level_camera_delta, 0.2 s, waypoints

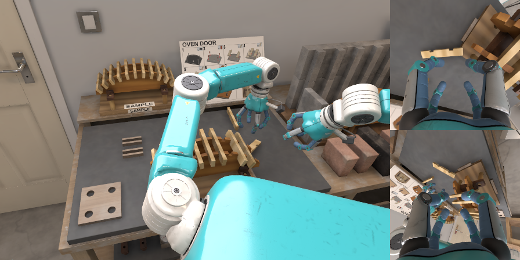R 299 481 557, -31 83 47, -90 -9 -43, 36, tips 0 -25 123, 25 0 123, 0 25 123, -25 0 123. L 222 588 733, -6 99 -11, 4 -11 -99, 56, tips 0 34 123, 35 0 123, 0 -35 123, -35 0 123. Base. Camera 1551, 2 64 77, 100 -3 0

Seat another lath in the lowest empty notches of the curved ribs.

R510504492511491489499t500500500i501500499m500500500r500500500 L508541504499492505501t500500500i500500500m500500500r500500500 B500500500
